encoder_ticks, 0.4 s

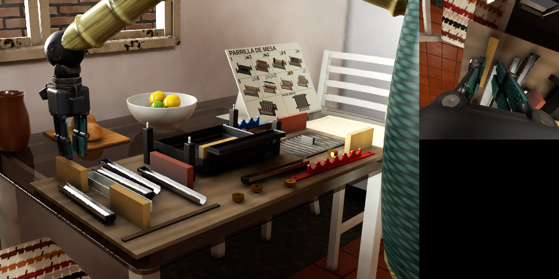R joints 114 -13 18 59 -13 -56 33, 916 90 127, -1 0 -100, -11 -99 1, 24. Torso joints 626. Base. Camera -76 756 515, 62 -73 -30, -76 -65 2
3350,1895,2249,2721,1903,1406,2422,24,626,0,0,2048

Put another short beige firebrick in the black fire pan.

3348,1890,2244,2716,1907,1411,2441,24,626,0,0,2048
